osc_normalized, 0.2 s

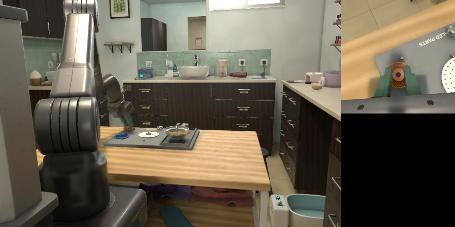R 750 161 47, 48 -15 -87, -29 -96 0, 20. Base. Camera -459 -353 360, 95 24 -20, 24 -97 -2

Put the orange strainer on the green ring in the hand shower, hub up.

[-0.063, -0.121, 0.123, -0.001, 0.002, -0.084, 0.72, 0.000, 0.000, 0.000]
